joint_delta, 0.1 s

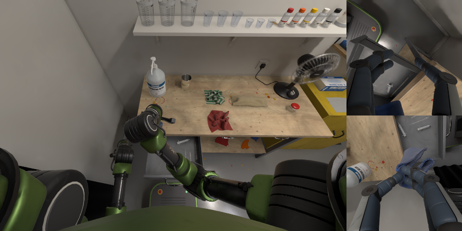R joints -59 16 129 -52 -108 -146, 393 71 1272, 24 -5 -97, -96 17 -24, 0, tips 0 -10 144, 12 3 147, -12 5 147. L joints 2 -31 122 -27 -50 -143, 352 280 982, 12 7 -99, 86 50 14, 40, tips 0 29 146, 12 -28 147, -12 -29 146. Torso joints 823. Base. Head 0 58. Camera 101 2 1815, 53 0 -85, 0 -100 0

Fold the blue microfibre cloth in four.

R497500501497499501500t500530481i500473484m500475484 L501497502501502499499t500500500i500500500m500500500 B501500500
